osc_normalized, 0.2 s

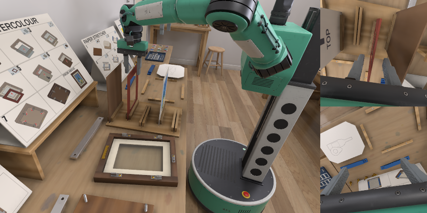R 578 8 1109, 0 0 -100, 0 100 0, 110. L 585 392 1009, 0 1 -100, 98 17 0, 39. Base. Camera 253 1063 1316, 24 -81 -54, -94 -33 7

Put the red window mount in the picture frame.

[0.000, 0.000, 0.000, 0.000, 0.000, 0.000, -1.00, -0.001, 0.000, 0.004, 0.000, 0.000, 0.000, 1.00, 0.000, 0.000, 0.000]
